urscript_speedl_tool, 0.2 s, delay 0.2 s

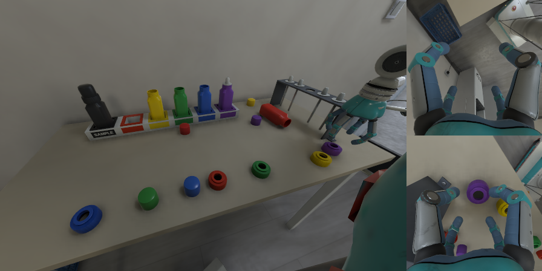R 457 270 356, -1 100 2, -95 0 -30, 65, tips 0 -39 123, 39 0 123, 0 39 123, -39 0 123. L -425 17 -57, 0 100 -1, 81 1 59, 100, tips 0 57 123, 57 0 123, 0 -57 123, -57 0 123. Base. Head -36 38. Camera 343, 0 62 79, 100 0 0

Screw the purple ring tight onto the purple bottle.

speedl(in_tool([-0.003, 0.000, 0.005, 0.00, 0.00, 0.00]), a=5) # right
rq_move(124) # right
set_thumb([0.000, 0.000, 0.000]) # right
set_index([0.000, 0.000, 0.000]) # right
set_middle([0.000, 0.000, 0.000]) # right
set_ring([0.000, 0.000, 0.000]) # right
speedl(in_tool([0.000, 0.000, 0.000, 0.00, 0.00, 0.00]), a=5) # left
rq_move(52) # left
set_thumb([0.000, 0.000, 0.000]) # left
set_index([0.000, 0.000, 0.000]) # left
set_middle([0.000, 0.000, 0.000]) # left
set_ring([0.000, 0.000, 0.000]) # left
set_base([0.000, 0.000, 0.00])
set_head([0.00, 0.00])
